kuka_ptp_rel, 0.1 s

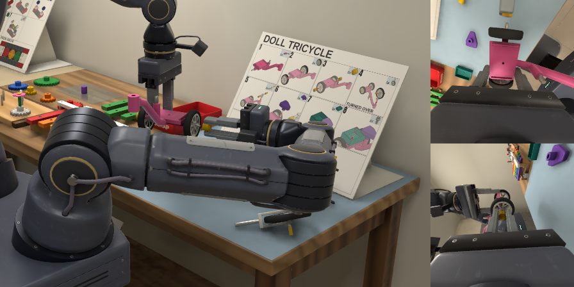R joints 47 80 67 77 -2 80 -13, 478 -84 136, -35 94 -2, 6 0 -100, 16. L joints -22 34 12 95 -26 64 -23, 435 21 153, 1 -1 -100, -94 -35 0, 55. Torso joints 474. Base. Camera -520 -1000 618, 69 63 -36, 68 -73 3

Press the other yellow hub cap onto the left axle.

R: PTP_REL {A1 0.00, A2 0.19, A3 0.04, A4 0.20, A5 0.10, A6 -0.23, A7 -0.10}
R: GRIP(7.0)
L: GRIP(43.6)
